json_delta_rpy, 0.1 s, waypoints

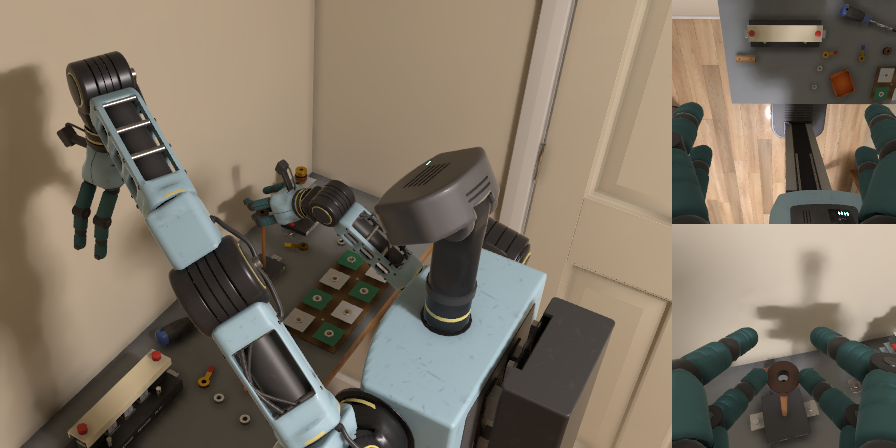R 601 -350 186, 85 -17 -50, -20 -98 0, 37, tips 19 -26 131, 19 27 131, -19 19 133, -19 -21 133. L 505 119 514, 0 0 -100, 0 -100 0, 112, tips 19 66 131, 19 -66 131, -19 -66 131, -19 66 131. Base. Camera -214 786 1302, 38 -67 -64, -86 -51 3

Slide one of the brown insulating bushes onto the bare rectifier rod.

{"right": {"position": {"x": -0.1, "y": -0.3, "z": -14.1}, "rotation": {"roll": 0.1, "pitch": 0.3, "yaw": -0.3}, "grip": 0.32, "thumb": {"thumb_x": 0.0, "thumb_y": -0.1, "thumb_z": 0.0}, "index": {"index_x": 0.0, "index_y": -0.4, "index_z": 0.1}, "middle": {"middle_x": 0.0, "middle_y": -7.6, "middle_z": -2.1}, "ring": {"ring_x": 0.0, "ring_y": 7.6, "ring_z": -1.8}}, "left": {"position": {"x": -0.1, "y": -0.4, "z": -0.2}}, "base": {"forward": 0.1, "left": 0.2, "turn_left": 0.0}}
